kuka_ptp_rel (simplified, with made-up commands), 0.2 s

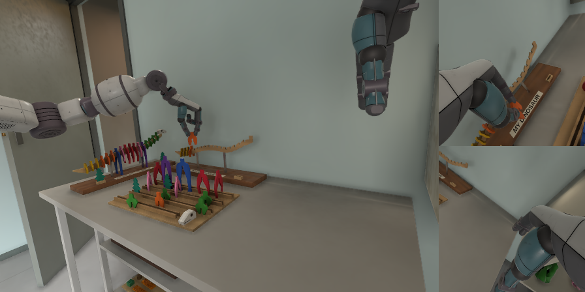R joints 44 139 -41 116 -32 21 155, 518 -620 326, 0 0 -100, 100 0 0, 119, tips 21 -14 152, 30 130 154, 6 130 155. L joints 104 28 -62 87 63 -72 17, 872 5 224, 0 -2 -100, -81 58 -1, 3, tips 21 -40 153, 24 -71 155, 9 -56 78. Torso joints 386. Base. Camera 90 -601 338, 84 51 -18, 51 -86 -6

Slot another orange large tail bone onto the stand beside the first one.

L: PTP_REL {A1 0.46, A2 -0.55, A3 -0.14, A4 -2.70, A5 -4.26, A6 -0.74, A7 5.59}
L: GRIP(0.0)
